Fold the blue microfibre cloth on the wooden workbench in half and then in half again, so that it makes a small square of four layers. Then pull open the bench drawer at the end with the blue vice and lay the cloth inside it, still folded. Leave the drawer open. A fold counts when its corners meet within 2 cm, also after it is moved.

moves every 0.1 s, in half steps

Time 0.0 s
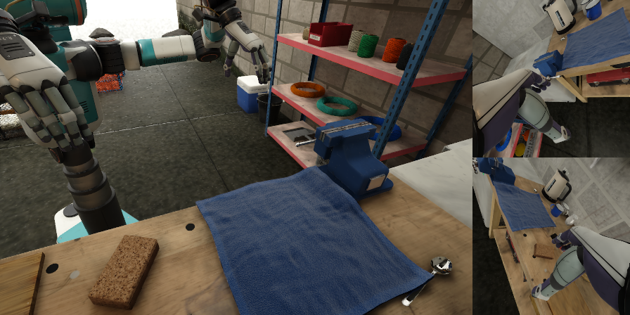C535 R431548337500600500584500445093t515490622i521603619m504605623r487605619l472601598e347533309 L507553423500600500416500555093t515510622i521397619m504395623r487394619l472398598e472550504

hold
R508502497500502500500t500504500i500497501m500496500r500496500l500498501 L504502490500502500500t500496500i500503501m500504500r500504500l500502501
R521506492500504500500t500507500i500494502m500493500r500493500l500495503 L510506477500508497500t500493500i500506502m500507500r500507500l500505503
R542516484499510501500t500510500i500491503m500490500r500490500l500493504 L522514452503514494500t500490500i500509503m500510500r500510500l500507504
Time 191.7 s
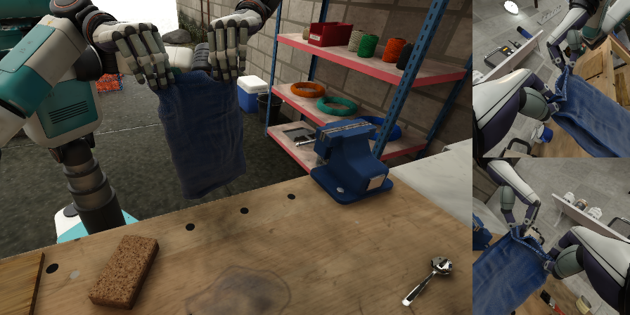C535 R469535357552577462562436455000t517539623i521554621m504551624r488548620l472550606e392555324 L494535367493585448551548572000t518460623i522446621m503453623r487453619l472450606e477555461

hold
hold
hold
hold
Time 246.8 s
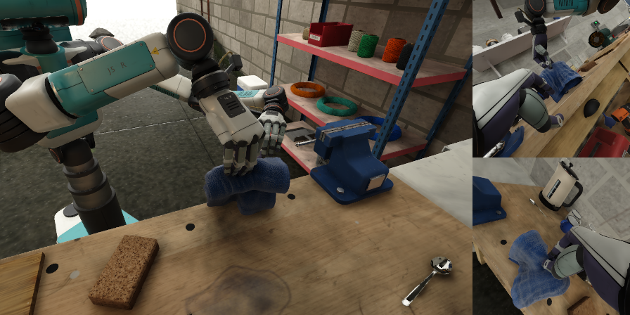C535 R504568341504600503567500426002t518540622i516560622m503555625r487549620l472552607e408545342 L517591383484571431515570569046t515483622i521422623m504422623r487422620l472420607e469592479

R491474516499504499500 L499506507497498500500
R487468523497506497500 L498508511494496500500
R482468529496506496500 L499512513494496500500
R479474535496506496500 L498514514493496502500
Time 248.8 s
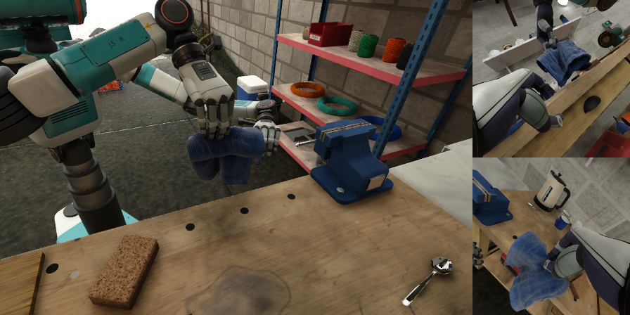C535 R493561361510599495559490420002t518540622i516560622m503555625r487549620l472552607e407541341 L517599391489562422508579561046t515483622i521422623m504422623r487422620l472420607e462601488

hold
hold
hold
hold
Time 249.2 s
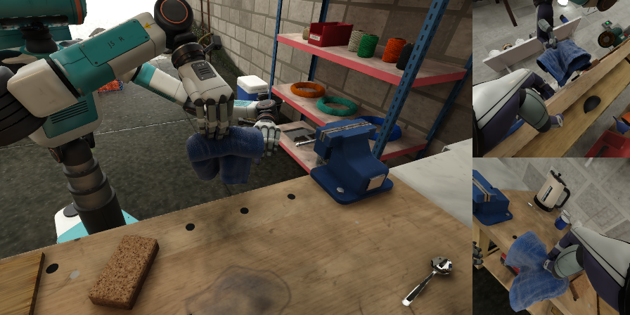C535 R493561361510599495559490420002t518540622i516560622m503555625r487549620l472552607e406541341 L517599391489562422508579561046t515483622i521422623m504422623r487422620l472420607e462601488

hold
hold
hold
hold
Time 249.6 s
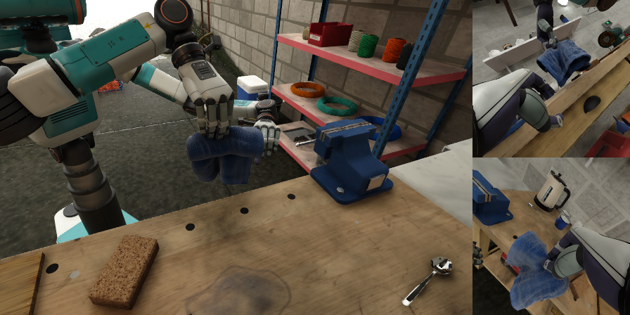C535 R493561361510599495559490420002t518540622i516560622m503555625r487549620l472552607e407541341 L517599391489562422508579561046t515483622i521422623m504422623r487422620l472420607e462601488

R500500500 L500500500
R499500499 L499500499
hold
R499498499 L499498499
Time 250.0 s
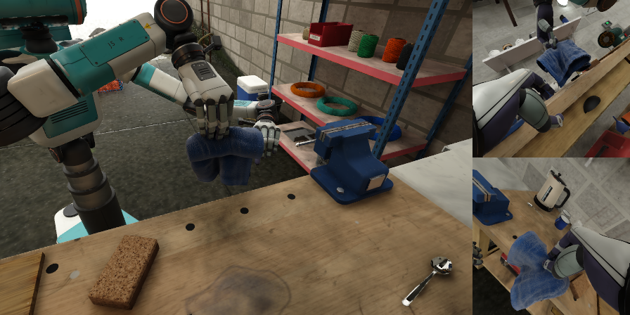C535 R493561361510599495558490419002t518540622i516560622m503555625r487549620l472552607e406541341 L517599391489562422508579561046t515483622i521422623m504422623r487422620l472420607e462601488

hold
hold
hold
hold
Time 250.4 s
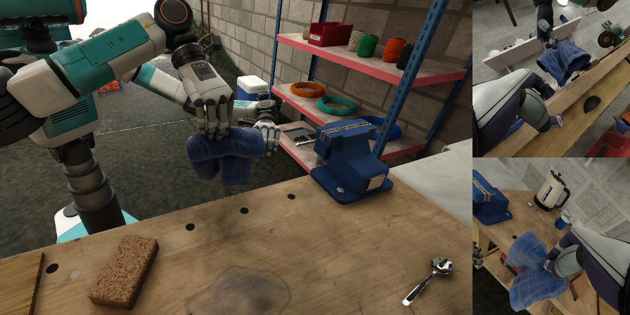C535 R493561361510599495558490419002t518540622i516560622m503555625r487549620l472552607e406541341 L517599390489562422508579561046t515483622i521422623m504422623r487422620l472420607e462601488

hold
hold
hold
hold
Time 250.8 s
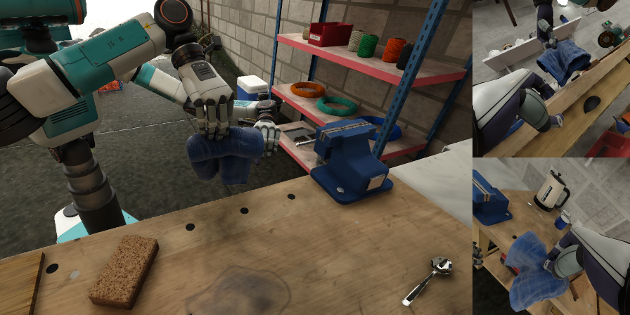C535 R493561361510599495558490419002t518540622i516560622m503555625r487549620l472552607e406541341 L517599390489562422508579561046t515483622i521422623m504422623r487422620l472420607e462601488

hold
hold
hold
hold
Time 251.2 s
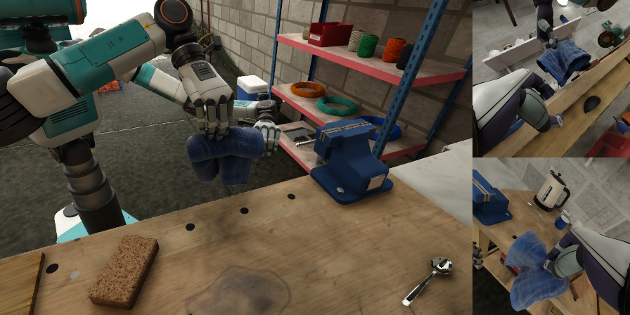C535 R493561361510599495558490419002t518540622i516560622m503555625r487549620l472552607e406541341 L517599391489562422508579561046t515483622i521422623m504422623r487422620l472420607e462601488

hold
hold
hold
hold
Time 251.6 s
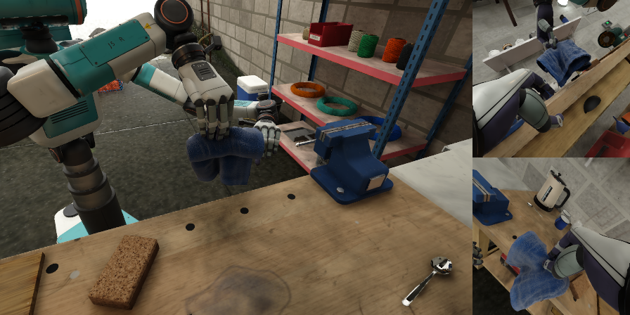C535 R493561361510599495559490420002t518540622i516560622m503555625r487549620l472552607e407541341 L517599390489562422508579561046t515483622i521422623m504422623r487422620l472420607e462601488

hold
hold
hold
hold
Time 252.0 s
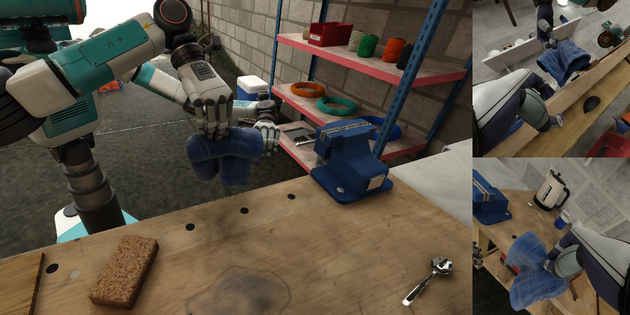C535 R493561360510599495558490419002t518540622i516560622m503555625r487549620l472552607e406541341 L516599390489562422508579561046t515483622i521422623m504422623r487422620l472420607e462601488

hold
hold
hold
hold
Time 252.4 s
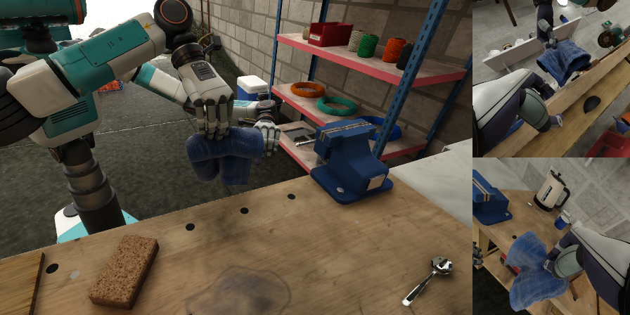C535 R493561361510599495558490419002t518540622i516560622m503555625r487549620l472552607e406541341 L517599390489562422508579561046t515483622i521422623m504422623r487422620l472420607e462601488

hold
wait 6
R499510501 L499500501
R497522500 L500500500
R497530497 L500502497
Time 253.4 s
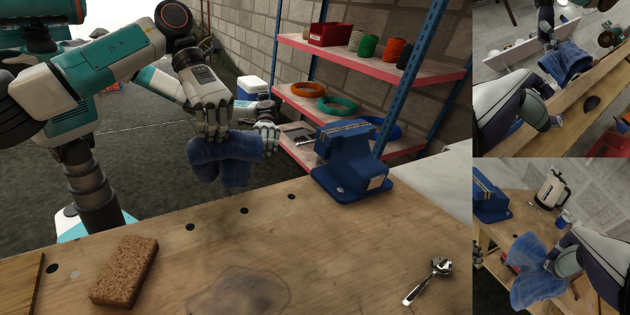C535 R493564361510599495559490420002t518540622i516560622m503555625r487549620l472552607e406543340 L517599391489562422508579561046t515483622i521422623m504422623r487422620l472420607e462601488

R497532494 L498504493
R497534494 L498506493
R498534496 L500504494
R500532492 L498504496
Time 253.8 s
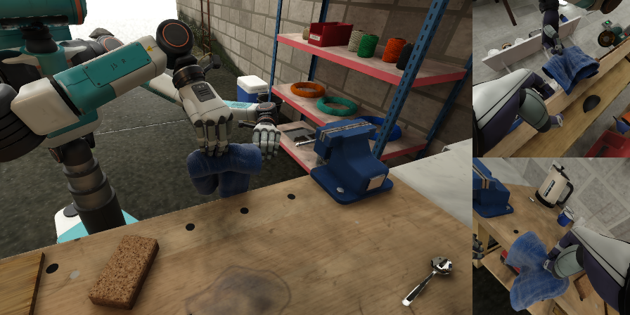C535 R493572359510599495559490420002t518540622i516560622m503555625r487549620l472552607e405548338 L517601389489562422508579561046t515483622i521422623m504422623r487422620l472420607e462601486

R499528489 L497504494
R503518481 L498504493
R506512476e494500492 L498504493
R507506474 L498504493
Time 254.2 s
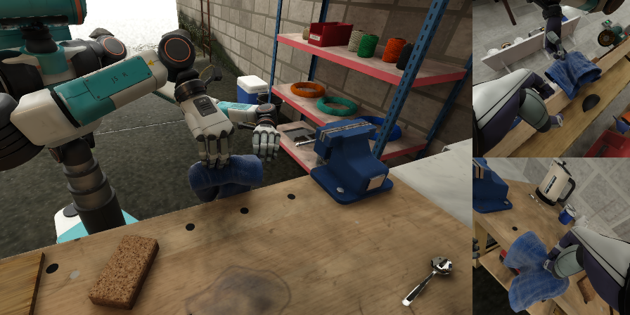C535 R493577356510599495559490420002t518540622i516560622m503555625r487549620l472552607e404550337 L516602388489562422508579561046t515483622i521422623m504422623r487422620l472420607e462602485

R509502473 L497504492
R509500473 L498504493
R509502473 L500504494
R509502475 L498504496
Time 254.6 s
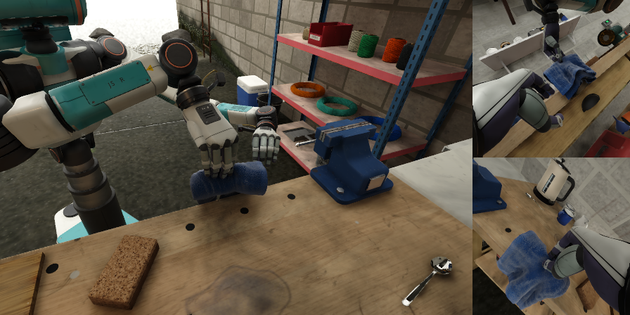C535 R496577349510599495559490420002t518540622i516560622m503555625r487549620l472552607e403550336 L516603386489562422508579561046t515483622i521422623m504422623r487422620l472420607e462602484

R509502478 L498504496
R507500480 L500504497
R506500481 L499502499
R502500489 L499500499
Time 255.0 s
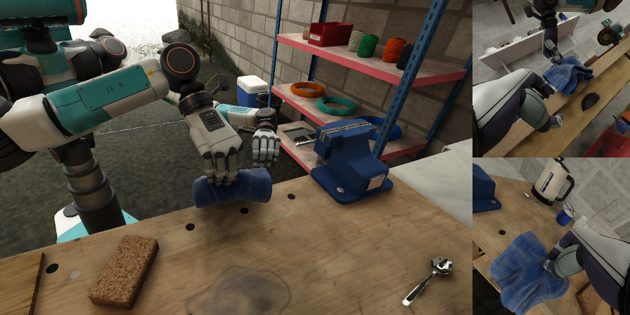C535 R497578345510599495559490420002t518540622i516560622m503555625r487549620l472552607e403551335 L516604385489562422508579561046t515483622i521422623m504422623r487422620l472420607e462603483

hold
R500498500
hold
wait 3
R500506500
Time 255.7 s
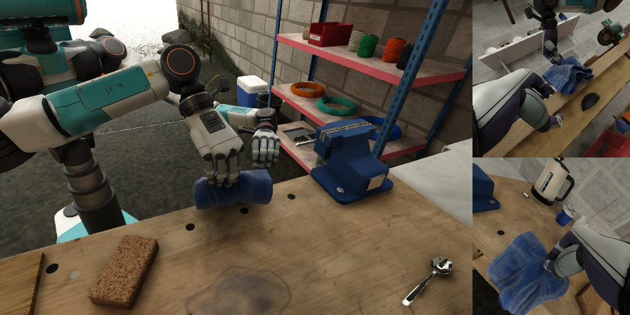C535 R498578344510599495559490420002t518540622i516560622m503555625r487549620l472552607e403551335 L516604385489562422508579561046t515483622i521422623m504422623r487422620l472420607e462603483

R500516497
R501522496
R501522496
R498522496
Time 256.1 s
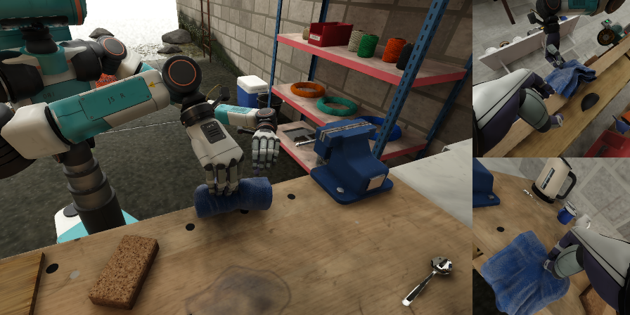C535 R498583343510599495558490419002t518540622i516560622m503555625r487549620l472552607e402553335 L516604385489562422508579561046t515483622i521422623m504422623r487422620l472420607e462603483

R500522497
R503522497501502501500
R503520497503502503500 L499498501
R501520499504502501500e501502501
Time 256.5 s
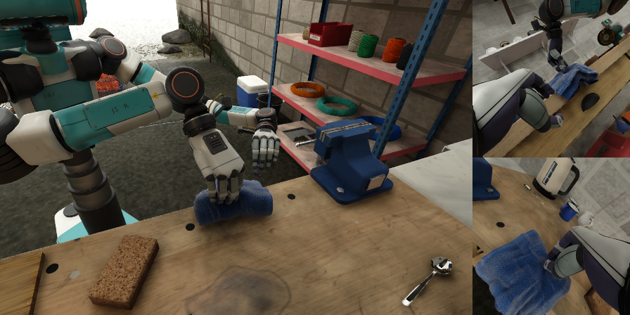C535 R498588342509600496558492419002t518540622i516560622m503555625r487549620l472552607e403556335 L516604385489562422508579561046t515483622i521422623m504422623r487422620l472420607e462603483

R501518499504504501500
R500516497503504503500
R498516496503504503500
hold
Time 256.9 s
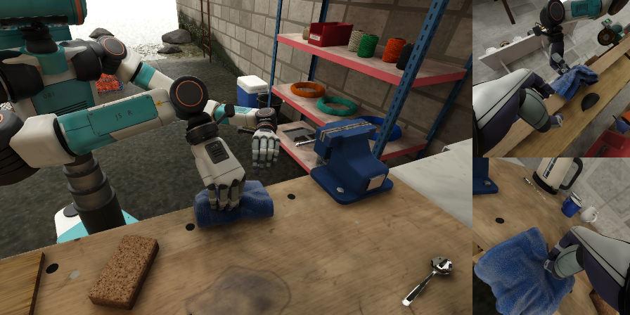C535 R499592342507600499556495417002t518540622i516560622m503555625r487549620l472552607e403557336 L516604385489562422508579561046t515483622i521422623m504422623r487422620l472420607e462603483

R499502499
R499500501
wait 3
R500498500
hold
hold
R497498500
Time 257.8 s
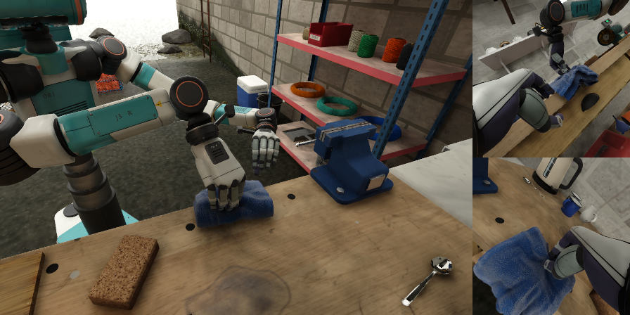C535 R499592342507600499556495417002t518540622i516560622m503555625r487549620l472552607e403557336 L516604385489562422508579561046t515483622i521422623m504422623r487422620l472420607e462603483

hold
hold
hold
R503500494500498500500
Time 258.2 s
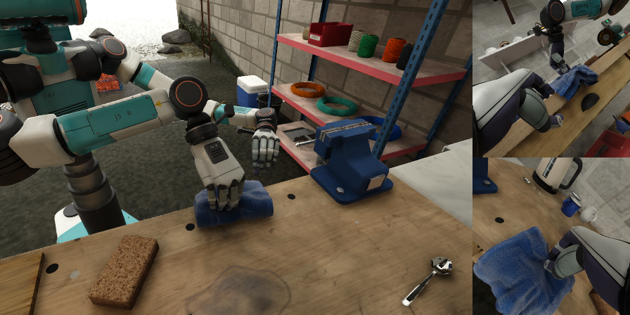C535 R498592342507600499556495417002t518540622i516560622m503555625r487549620l472552607e403557335 L516604385489562422508579561046t515483622i521422623m504422623r487422620l472420607e462603483

R505500486500496500500
R506500481500496500500
R506500481500494500500
R506502481500494500500
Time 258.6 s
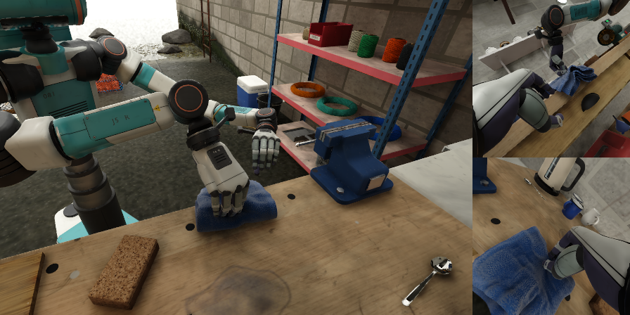C535 R500592338507600499560495420002t518540622i516560622m503555625r487549620l472552607e402557335 L516604385489562422508579561046t515483622i521422623m504422623r487422620l472420607e462603483

R506502481501494499500
R506500481501494499500 L500498500
R505502480500496500500
R505502480500496500500 L500500497
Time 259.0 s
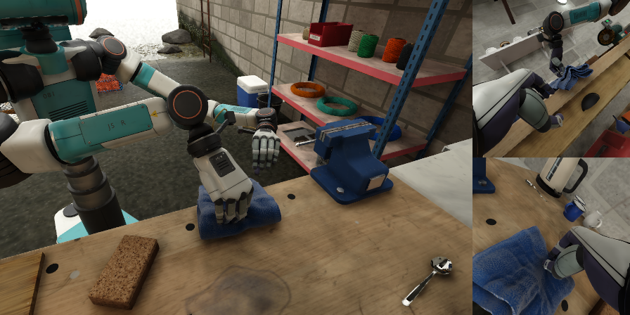C535 R501593334507600500563495422002t518540622i516560622m503555625r487549620l472552607e402558334 L516604385489562422508579561046t515483622i521422623m504422623r487422620l472420607e462603483

R505500483500496500500
hold
R501500499
hold
hold
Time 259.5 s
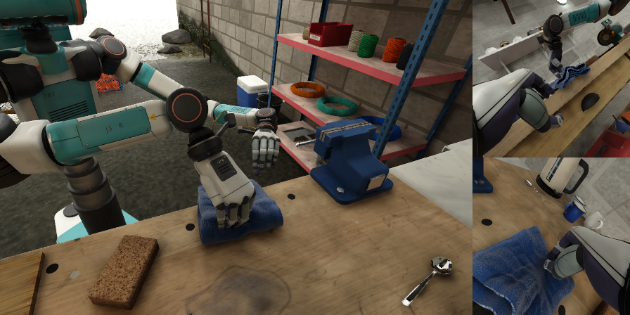C535 R502593332507600500564495423002t518540622i516560622m503555625r487549620l472552607e402558334 L516604385489562422508579561046t515483622i521422623m504422623r487422620l472420607e462603483

L497492494503494500500t500502500i500497500m500497500r500497500l500498499
L491486486504488501500t500506500i500494500m500494500r500494500l500495499
L483476477507480501500t500509500i500491500m500491500r500491500l500492498
L478468467511472499500t500510500i500491500m500490500r500490500l500492497
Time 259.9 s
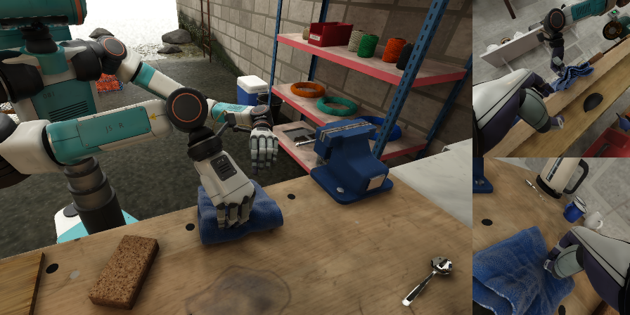C535 R502593332507600500564495423002t518540622i516560622m503555625r487549620l472552607e402558334 L515601382495565424501576565056t515488622i521417623m504417623r487416620l472415606e461603487

L477464463511468499500i500493500l500494498
L477462463511468499500t500504500e523452540
L481472464507476501500e525450523
L487484467503484500500
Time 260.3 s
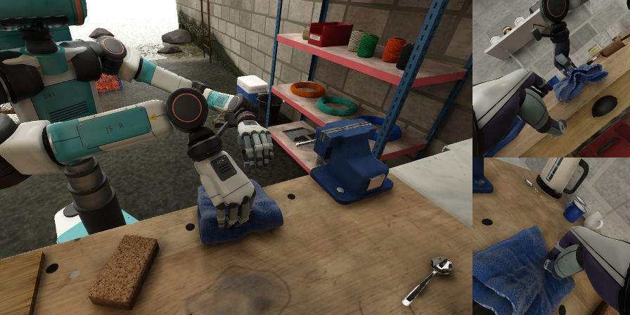C535 R502593332507600500564495423002t518540622i516560622m503555625r487549620l472552607e402558334 L510595374512571430487571569070t515494622i521410623m504410623r487409620l472410604e465594494

L495496463
L501506460500498500500
L501512463
L498512469
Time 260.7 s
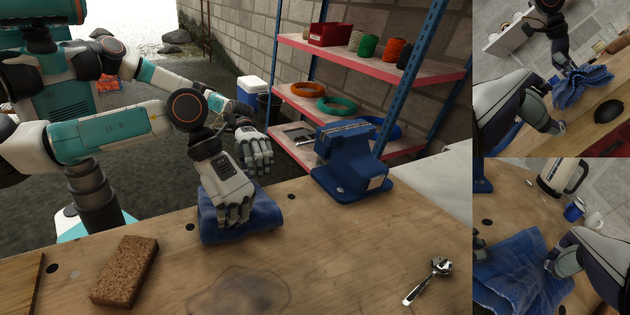C535 R502593332507600500564495423002t518540622i516560622m503555625r487549620l472552607e402558334 L510595366514571431485570569070t515495622i521410623m504410623r487409620l472410604e467594488

L498514482
L494518492
L491516498
L487508499
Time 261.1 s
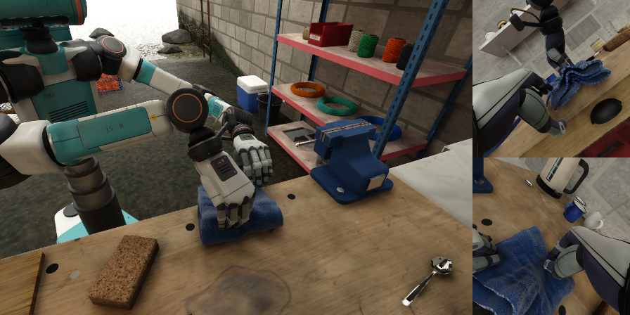C535 R502593332507600500564495423002t518540622i516560622m503555625r487549620l472552607e402558334 L509599363514571431485570569070t515495622i521410623m504410623r487409620l472410604e466596485

L486504501
R500502500 L487504502
R501500501
L499500501
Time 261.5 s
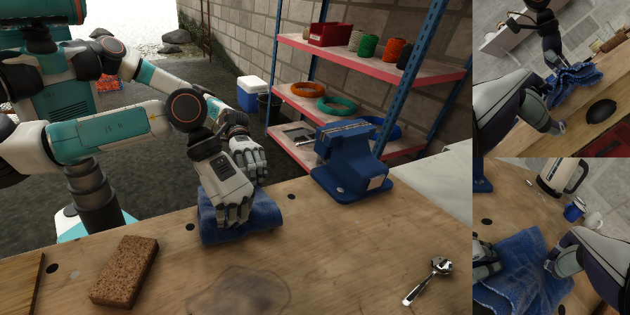C535 R502593332507600500564495423002t518540622i516560622m503555625r487549620l472552607e402558334 L506600363514571431485570569070t515495622i521410623m504410623r487409620l472410604e465596486

hold
hold
hold
R499500499m502484492 L499492501501498501500t500502500i500498500m500498500r500498500l500498499
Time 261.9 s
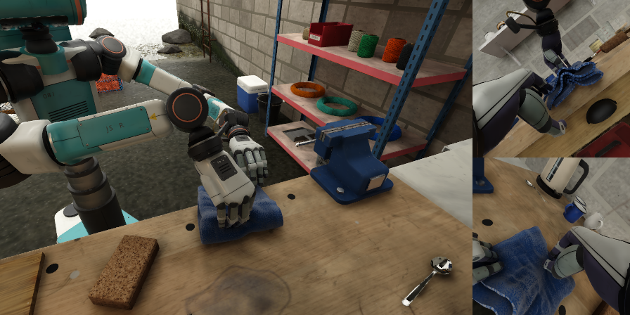C535 R502593332507600500564495423002t518540622i516560622m503555625r487549620l472552607e402558334 L507600363514571431484570569070t515495622i521410623m504410623r487409620l472410604e465596486

R500500497t501528484i504485495m501490494r500505501l499505501 L500486503504494501500t500504500i500496499m500496500r500496500l500496499
R501500496t498504496i504498500m501504498r500513501l499511502 L502480504506492500500t500504500
R503500494t497486500i504508501m502515499r499522501l500518501 L502478507506490503500e507488504
R504500496t495483500i502509501m502513499r501515499 L500476506506490503500e504492501
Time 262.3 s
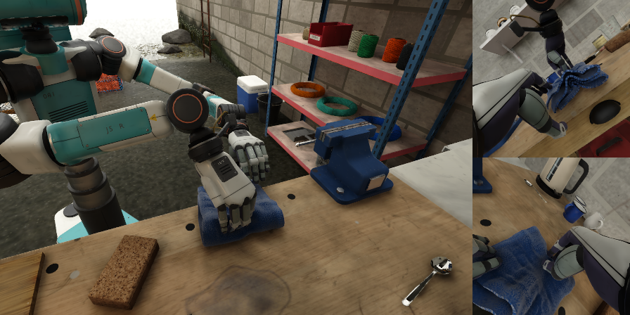C535 R503593331507600500564495423008t519538621i520563623m503560624r487561621l471562608e402558334 L507596364517574435479568571077t515498622i521406622m504406623r487406620l472406602e467595487

R504500496t495483500i502509500m502513498l501507500 L497476503507490501500e501500493
R503500497t497487500i501505500m501506499r501503499l501505500 L490478499507490501500
R503500497t498491499i500501499m500502499 L487482496506490503500
R504498496m500499500 L485484492506490503500
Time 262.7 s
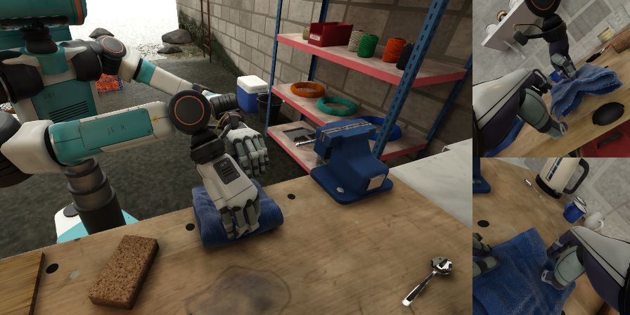C535 R503593330507600500564496423035t514521621i521571623m504571623r488570620l472571608e403558335 L506592364521577440473564572078t515499622i521406622m504406623r487406620l472406602e466596485

R504496496t500499500i500498500m500501500r500499500l500502500 L484486491504492501500
R501484499t502513499i500494500m500499500r500496500l500498500 L485488492503494500500
R499472501t503528494i499487498m500495499r500495500l500495500 L487492491503496500500
R492462503t505539485i499481495m500490497 L487494488
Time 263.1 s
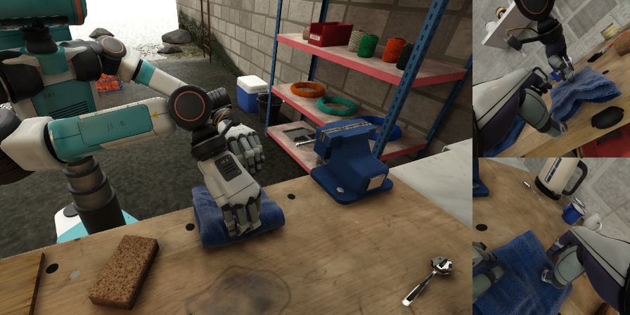C535 R504590330507600500564495423022t515530620i521565623m504570622r488567620l472570608e403556335 L503590362524579443468561572078t515499622i521406622m504406623r487406620l472406602e466597481

R482462505t500495502i500505500m500500501r500503500l500502500 L487496488
R465472512503498500500e476486473 L485496489
R451484518506498500500m500506502 L485496489
R449498524507498501500i500505501 L488498486
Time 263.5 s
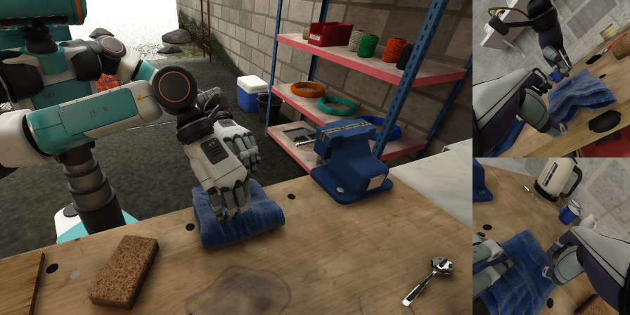C535 R497584333508600502565496424026t515528621i521568622m504569623r488570620l472572608e398554330 L500589360524579444468561572078t515499622i521406622m504406623r487406620l472406602e465598479

R453510528507498501500 L489500482
R468518533506500500500 L492498485
R482526532506500500500 L494498486
R491532522 L498498487
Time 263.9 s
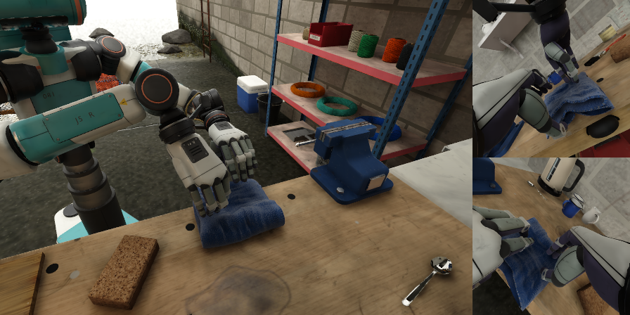C535 R490588339508599506565500424030t515525622i521570623m504570623r488570620l472572608e393558326 L498589357524579444469561573078t515499622i521406622m504406623r487406620l472406602e465599475

R495532512 L499498486
R497530506 L501498487
R500524503 L504500493
R500514503 L503500497
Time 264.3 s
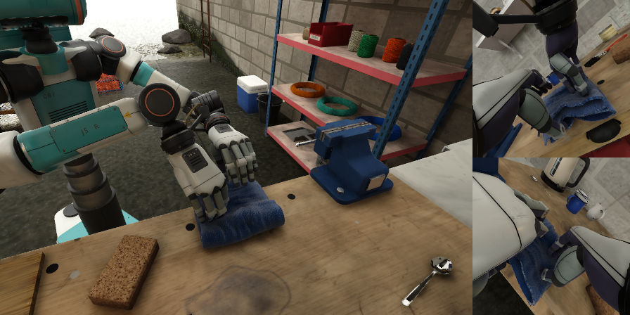C535 R489594341508599507565500424030t515525622i521570623m504570623r488570620l472572608e393561326 L499589354524579444469561573078t515499622i521406622m504406623r487406620l472406602e465599472

hold
Rr500501500
hold
L499500499
L497502494500504500500
Rm500499500r499500499 L497504489500508500500
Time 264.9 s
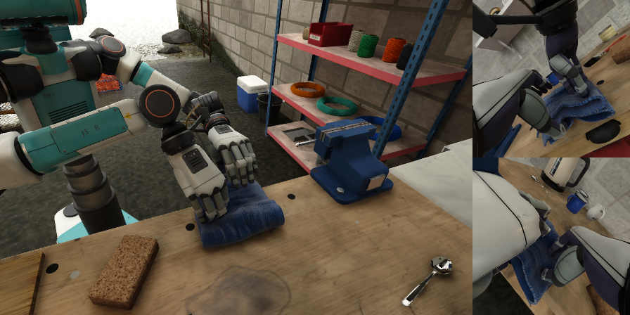C535 R489594341508599506565500424030t515525622i521570623m504570623r488571620l472572608e393562326 L498589353523579443469561573078t515499622i521406622m504406623r487406620l472406602e465598472

L499504486500508500500
L499502486500508500500
L502500489
L504500493
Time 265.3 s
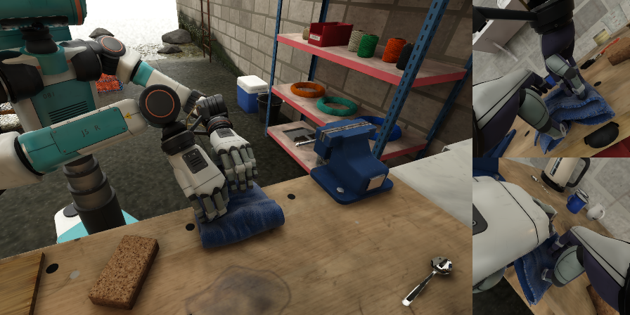C535 R489594341508599506565500424030t515525622i521570623m504570623r487571619l472572608e393562326 L498590350520579442473561575078t515499622i521406622m504406623r487406620l472406602e466597470

Ri501501500r500500501 L504502496
L507502501
L510502504
Rr501501500 L512504508
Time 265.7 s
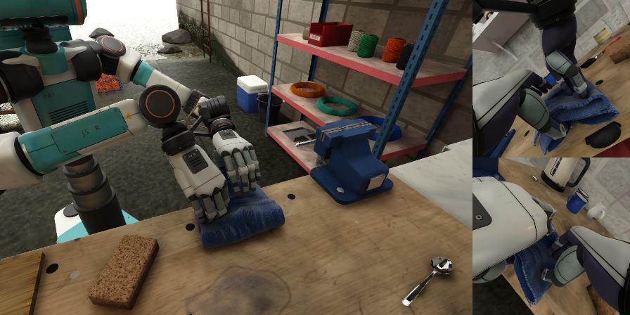C535 R489594341508599507565500424030t515525622i522570623m504570623r487570619l472572608e393562326 L500591350520579442473561575078t515499622i521406622m504406623r487406620l472406602e467596470

R500504500 L515504511
L518506510
R501504501t499499500i499500500 L519502509
Rm500501500 L517500508
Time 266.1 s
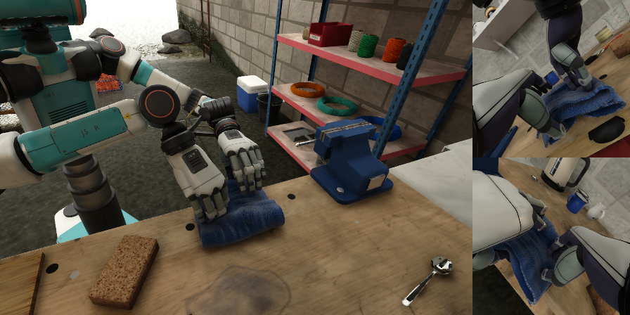C535 R489594341508599507565500424029t515525622i522570623m504569623r488571619l472572608e393562326 L503592352520579442473561574078t515499622i521406622m504406623r487406620l472406602e467595472

Rr500500501 L515502508
L512502505
Rt500499501
Rm500501501
